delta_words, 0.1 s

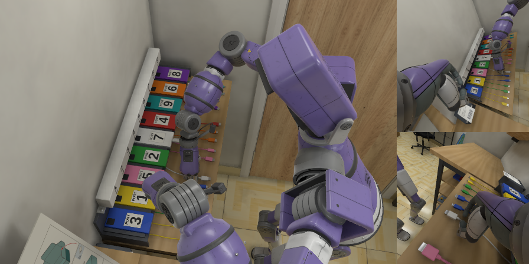R -4 1208 662, 14 99 3, -13 5 -99, 4, tips 18 33 106, 18 62 107, 6 43 74, -10 40 66. L -72 818 380, 0 100 0, 58 0 -82, 4, tips 18 -33 107, 18 -61 108, 6 -43 74, -10 -40 66. Base. Camera 2078, 0 82 58, 100 0 0

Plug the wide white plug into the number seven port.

R right 3 down 10 away 2 close 1t500500500i500500500m500500500r500500500 L right 0 open 1t500500500i500500500m500500500r500500500 B500500500
